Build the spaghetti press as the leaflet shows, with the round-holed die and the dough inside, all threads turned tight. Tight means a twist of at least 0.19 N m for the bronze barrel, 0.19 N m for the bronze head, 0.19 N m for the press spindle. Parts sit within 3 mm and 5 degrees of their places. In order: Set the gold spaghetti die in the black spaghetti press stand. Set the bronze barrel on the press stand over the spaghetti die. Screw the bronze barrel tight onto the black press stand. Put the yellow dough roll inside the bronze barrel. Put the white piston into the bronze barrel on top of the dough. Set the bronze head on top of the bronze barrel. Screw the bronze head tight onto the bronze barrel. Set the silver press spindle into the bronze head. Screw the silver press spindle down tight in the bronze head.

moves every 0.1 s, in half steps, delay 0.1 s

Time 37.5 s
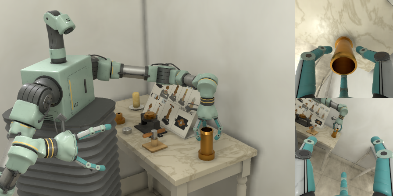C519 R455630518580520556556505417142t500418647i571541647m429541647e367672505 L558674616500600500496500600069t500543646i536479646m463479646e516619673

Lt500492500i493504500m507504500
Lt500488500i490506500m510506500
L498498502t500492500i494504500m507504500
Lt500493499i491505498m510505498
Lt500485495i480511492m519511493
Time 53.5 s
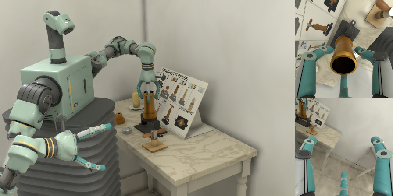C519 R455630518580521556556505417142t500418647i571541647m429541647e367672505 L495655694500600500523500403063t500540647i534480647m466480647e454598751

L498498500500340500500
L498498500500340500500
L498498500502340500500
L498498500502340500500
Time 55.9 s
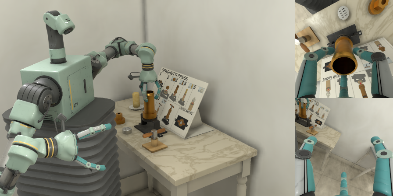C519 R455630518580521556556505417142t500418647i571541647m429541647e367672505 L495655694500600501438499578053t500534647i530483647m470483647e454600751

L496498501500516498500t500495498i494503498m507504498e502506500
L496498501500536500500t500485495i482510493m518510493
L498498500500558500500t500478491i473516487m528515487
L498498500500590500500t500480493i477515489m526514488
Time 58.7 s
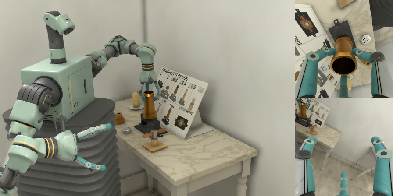C519 R455630518580521556556505417142t500418647i571541647m429541647e367672505 L495655694499600500417499444049t500532646i528484646m472483646e454597751

hold
L496496501
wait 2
Lt500492498i490506497m510506497
L496496501500498500500t500501500i499500500m500501500
L496496501500496500500t500502500i501499500m499499500
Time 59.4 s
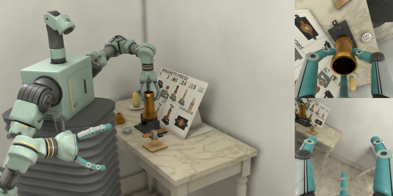C519 R455630518580521556556505417142t500418647i571541647m429541647e367672505 L495655694500600500416500446050t500533646i529484647m471483647e454597751

L498496500500490500500t500503500i502499500m498499500
L498498500500466500500t500503500i503499500m497499500
L498498500500436500500t500504500i504498500m496498500
L498498500500402500500t500504500i504497500
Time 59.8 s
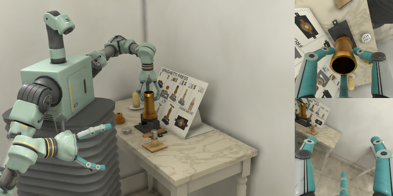C519 R455630518580521556556505417142t500418647i571541647m429541647e367672505 L495655694500600500425500434058t500537646i532482647m468481647e454597751

L498498500500376500500i502498500
L498498500500360500500i501499500
L498498500500352500500
L498498500500350500500
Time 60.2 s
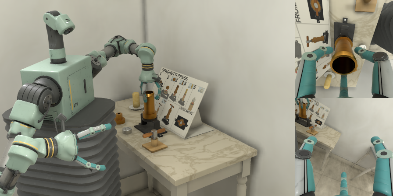C519 R455630518580521556556505417142t500418647i571541647m429541647e367672505 L495655694500600499487499401063t500540646i534480647m466480647e453597751

L498498500502350500500
L498498500502350500500
L498498498500350500500
L498498498500350500500e502510502
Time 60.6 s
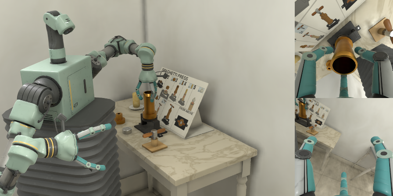C519 R455630518580521556556505417142t500418647i571541647m429541647e367672505 L495655695500600500565500424063t500540646i534480647m466480647e454598751

L498498498500350500500
L498496500500350500500
L498498500500348500500
L498498500500348500500
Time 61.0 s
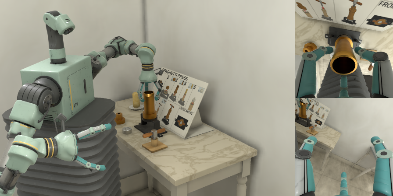C519 R455630518580521556556505417142t500418647i571541647m429541647e367672505 L495655694500600500599500486063t500540646i534480647m466480647e454599751

L498498500502350500500
L498498500502350500500
L498498500500350500500
L498498500500350500500
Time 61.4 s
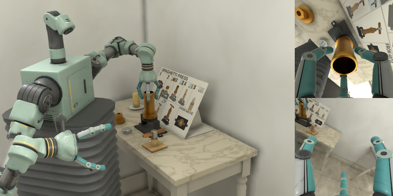C519 R455630518580521556556505417142t500418647i571541647m429541647e367672505 L495655694500600500569500572063t500540646i534480647m466480647e454599751

L498498500500350500500
L498496500500350500500
L498498500500348500500
L498498500500348500500
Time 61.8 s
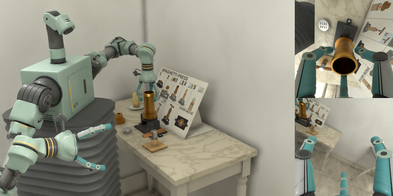C519 R455630518580521556556505417142t500418647i571541647m429541647e367672505 L495655694500600500504500600063t500540646i534480647m466480647e454599751

L498498500500356500500
L498498500500396500500
L498498500500442500500
hold
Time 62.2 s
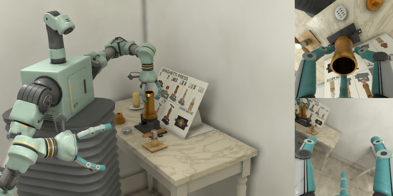C519 R455630518580521556556505417142t500418647i571541647m429541647e367672505 L495655694500600500436500577063t500540646i534480647m466480647e454599751

hold
hold
hold
Lt500495500i495503500m504503500
L498496498500502500500
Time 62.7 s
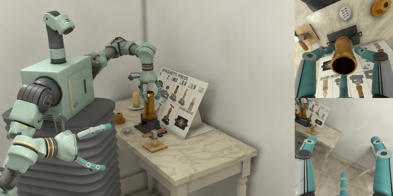C519 R455630518580521556556505417142t500418647i571541647m429541647e367672505 L495655694500600500433500574059t500537646i532481647m467481647e454599751

L498496498500504500500t500495500m504503500
Lt500495500i495503500m505502500
L498498500500508500500t500499500i498501500m502500500
L498498500500516500500t500490497i486508495m514507495
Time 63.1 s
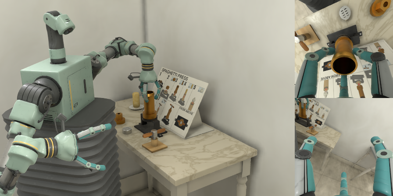C519 R455630518580521556556505417142t500418647i571541647m429541647e367672505 L495655694500600500435500576052t500534647i529483647m470483647e454600751

L498498500500534500500t500480492i475514488m525514488
L498498500500558500500t500477491i472517485m529516485
L498498500500590500500t500480492i475515487m527514487
L498496500500618498500t500481493i476514488m526513488
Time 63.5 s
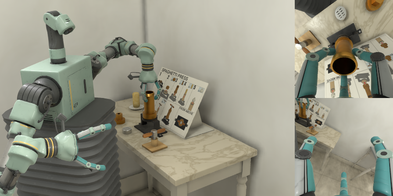C519 R455630518580521556556505417142t500418647i571541647m429541647e367672505 L495655694500600500457500590048t500532646i528484646m471484646e454599751

L498496500500638498500t500482493i476514489m525513489e500504502
L498496500500646498500i477514489
L498496500500648500500
L498496500500648500500
